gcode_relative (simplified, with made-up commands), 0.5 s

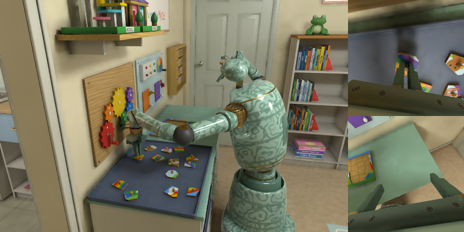R 391 -397 298, 56 0 -83, 1 -100 0, 110. L 585 463 48, 0 1 -100, -16 -99 -1, 9. Base. Camera -98 1433 686, 41 -85 -34, -90 -43 -1

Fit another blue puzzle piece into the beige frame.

T2 G91 G1 X4.7 Y-85.1 Z30.1 A-0.2 B0.1 C-20.6 S0.0
